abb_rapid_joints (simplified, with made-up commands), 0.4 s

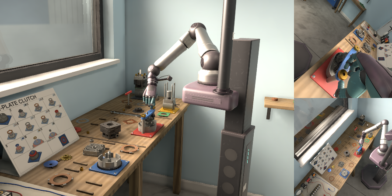R joints 50 66 50 105 -21 49 -110, 409 14 106, 0 0 -100, -41 91 0, 20, tips 17 22 107, 17 72 108, 6 44 74, -10 40 66, -21 39 60. Torso joints 814. Base. Camera -512 1399 618, 55 -79 -26, -82 -57 1
MoveAbsJ [50.0,66.3,49.7,104.9,-21.1,49.3,-110.1], v10, fine, tool0;
g_MoveTo 20.3;
Set_thumb [16.5,22.5,106.6];
Set_index [16.6,71.8,107.9];
Set_middle [6.3,43.7,74.4];
Set_ring [-10.1,40.0,66.1];
Set_little [-21.2,39.3,59.5];
Set_torso [814.2];
Set_base [0.0,0.0,0.0];

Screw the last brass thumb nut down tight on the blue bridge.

MoveAbsJ [49.4,67.0,49.4,104.2,-21.7,49.7,-110.9], v20, fine, tool0;
g_MoveTo 20.5;
Set_thumb [16.6,22.4,106.6];
Set_index [16.3,71.7,107.8];
Set_middle [6.3,43.8,73.7];
Set_ring [-10.2,40.0,65.5];
Set_little [-21.6,39.5,58.8];
